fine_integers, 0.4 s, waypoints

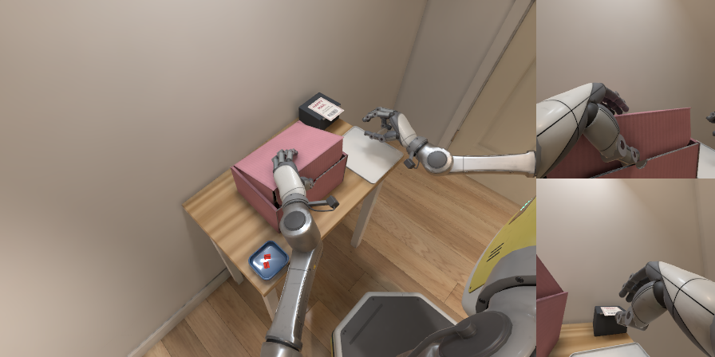R 545 -306 138, 86 19 -47, 50 -45 74, 26, tips 15 29 134, 26 72 135, 7 72 135, -11 43 71. L 563 -11 185, 31 -73 -61, -86 5 -50, 74, tips 11 -4 133, 25 -93 135, 7 -96 136, -11 -102 131. Base. Camera 201 370 860, 48 -35 -81, -68 -73 -9
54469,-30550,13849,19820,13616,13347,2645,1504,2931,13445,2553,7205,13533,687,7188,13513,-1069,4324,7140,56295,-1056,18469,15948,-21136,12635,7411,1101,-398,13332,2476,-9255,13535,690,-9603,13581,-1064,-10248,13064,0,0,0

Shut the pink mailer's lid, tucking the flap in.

58333,-32084,10827,18017,14843,11405,2690,1488,2852,13445,2552,7249,13538,677,7147,13537,-1067,4324,7150,55287,-972,17889,16202,-20646,11742,6963,1129,-794,13374,2473,-9269,13535,653,-9308,13475,-1161,-10121,13169,9,-23,3
